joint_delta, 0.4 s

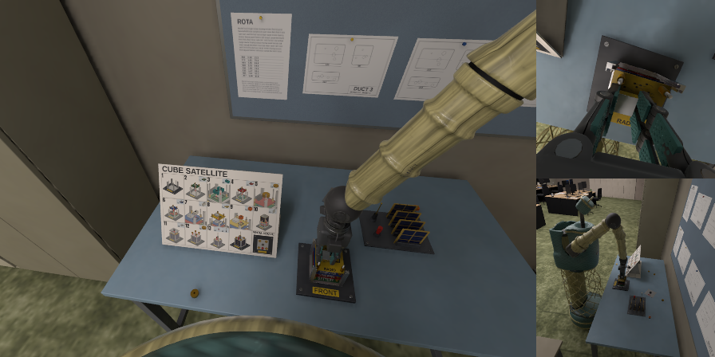R joints 134 4 27 130 109 23 77, 511 -40 112, 0 0 -100, 16 -99 0, 27. Torso joints 716. Base. Camera 129 24 749, 70 22 -68, 30 -95 0

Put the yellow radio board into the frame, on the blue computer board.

R502492494502489488512515 B500500500
